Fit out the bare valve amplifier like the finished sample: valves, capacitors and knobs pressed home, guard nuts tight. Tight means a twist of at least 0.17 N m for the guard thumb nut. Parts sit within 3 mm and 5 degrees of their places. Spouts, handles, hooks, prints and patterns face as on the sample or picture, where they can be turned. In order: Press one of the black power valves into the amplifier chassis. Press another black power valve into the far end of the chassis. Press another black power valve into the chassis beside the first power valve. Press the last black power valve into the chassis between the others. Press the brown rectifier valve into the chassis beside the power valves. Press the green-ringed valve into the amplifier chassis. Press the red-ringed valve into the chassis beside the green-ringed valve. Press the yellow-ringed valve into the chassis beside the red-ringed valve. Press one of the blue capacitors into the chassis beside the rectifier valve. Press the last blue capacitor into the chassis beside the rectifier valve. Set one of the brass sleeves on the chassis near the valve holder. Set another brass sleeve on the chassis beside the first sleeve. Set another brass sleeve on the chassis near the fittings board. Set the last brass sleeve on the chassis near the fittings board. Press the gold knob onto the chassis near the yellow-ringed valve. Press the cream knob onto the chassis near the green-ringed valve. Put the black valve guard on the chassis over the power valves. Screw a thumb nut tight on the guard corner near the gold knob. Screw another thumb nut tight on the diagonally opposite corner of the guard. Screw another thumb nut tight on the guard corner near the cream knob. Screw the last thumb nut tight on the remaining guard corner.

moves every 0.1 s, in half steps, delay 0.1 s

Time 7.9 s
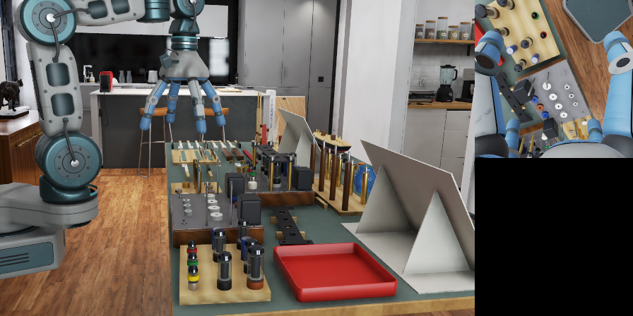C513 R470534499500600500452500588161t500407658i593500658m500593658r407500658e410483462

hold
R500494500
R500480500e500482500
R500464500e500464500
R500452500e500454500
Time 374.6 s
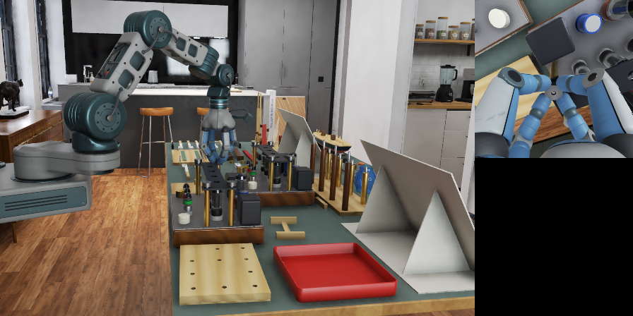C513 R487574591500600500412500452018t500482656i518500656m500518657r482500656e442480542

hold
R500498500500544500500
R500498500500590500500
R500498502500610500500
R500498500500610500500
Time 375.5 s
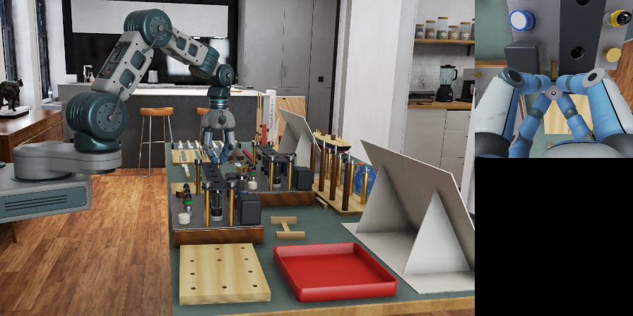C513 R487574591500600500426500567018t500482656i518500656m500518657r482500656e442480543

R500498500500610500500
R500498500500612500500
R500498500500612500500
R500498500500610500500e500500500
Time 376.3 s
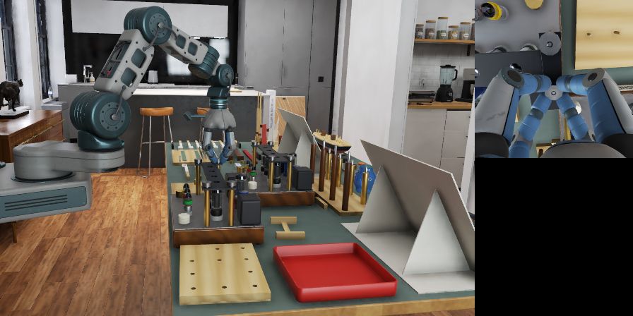C513 R487574592500600500571500570018t500482656i518500656m500518657r482500656e442478544

R500498500500610500500
R500498500500612500500
R498498500502612500500
R498498500502610500500
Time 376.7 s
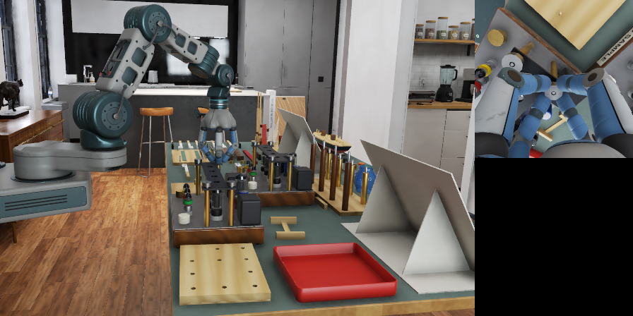C513 R487574591500600500600500497018t500482656i518500656m500518657r482500656e441477546

R498498500500610500500e498500500
R500498500500612502500
R500498500500612500500
R500498500500610500500
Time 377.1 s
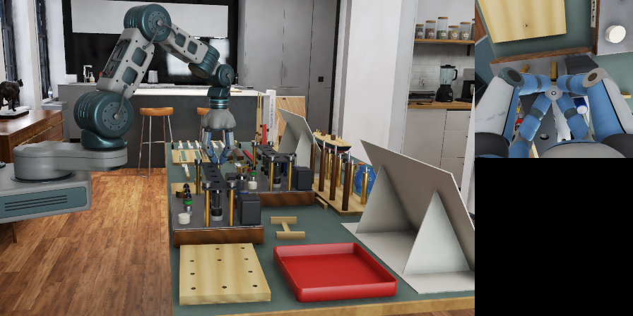C513 R487574591500600500566500425018t500482656i518500656m500518657r482500656e441476546

R498498500500610500500
R498498500502612500500
R500498500500612500500
R500498502500604500500
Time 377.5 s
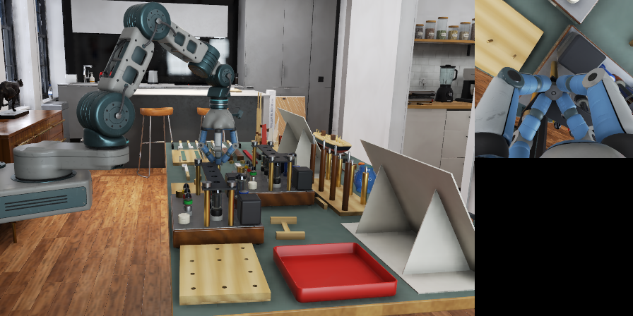C513 R487574591500600500491500400018t500482656i518500656m500518657r482500656e440475548

R500498502500566500500
hold
hold
Rt500519490i469501479r531501479
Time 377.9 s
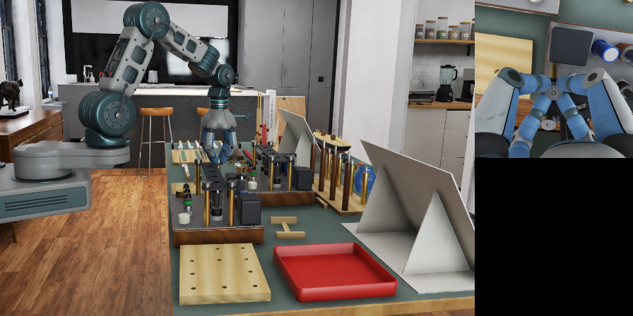C513 R487575591500600500453500412018t500482656i518500656m500518657r482500656e440474549

Rt500514492i475501485m500474484r524501485
Rt500505498i491500496m500491496r509500496
Rt500499500i501500500m500501500r499500500
Rt500497500i503500500m500503500r497500500
Rt500496500i504500500m500504500r496500500
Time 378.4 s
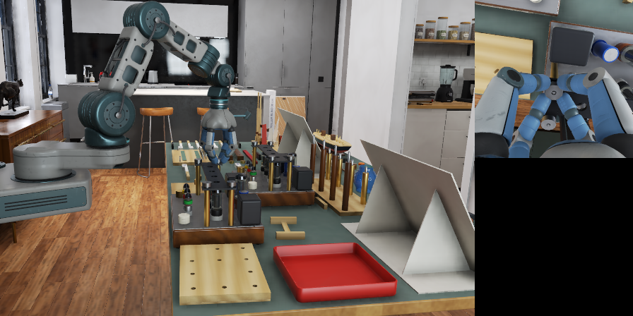C513 R487574591500600500454500411022t500480656i520500657m500520658r480500657e440474549

hold
Rt500499500
Rt500499500i502500500m500503500r498500500
R500500498500494500500t500498501i503500500m500503500r498500501
R500498498500456500500r498500501
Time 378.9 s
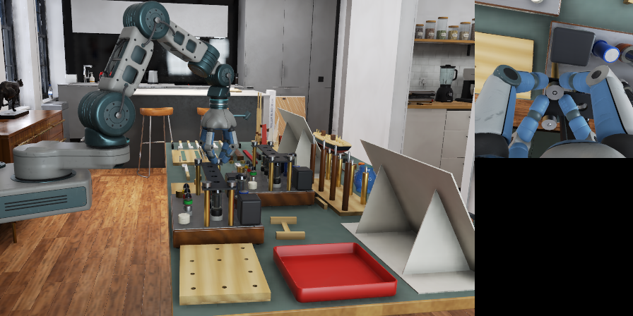C513 R487574592500600500454500411028t500477656i524500657m500524657r476500657e440474549

R500498500500414500500t500498501r498500501e505506489
R500498500500394500500m500501500
R500500498500390500500t500499500
R500500500500388500500t500499500r499500500
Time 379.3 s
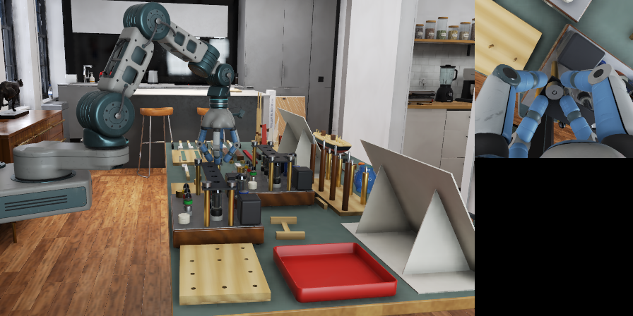C513 R487574591500600500503500400033t500474657i526500657m500526657r474500658e440475548

R500500500500388500500
R500500500500390500500
R498500500500390500500
R500500500500390500500
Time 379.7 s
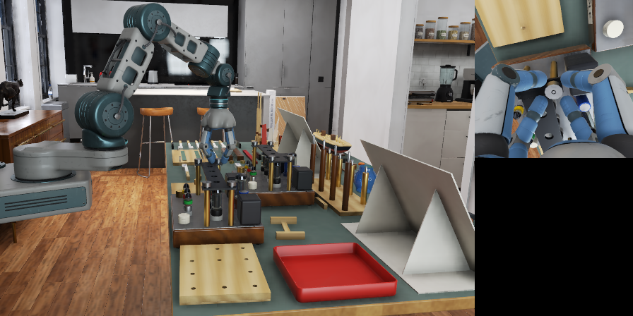C513 R487574591500600500575500434034t500474657i526500657m500526657r474500658e441476547

R500500500500390500500
R500500500500390500500e504508491
R500500500500388500500
R500498498500388500500
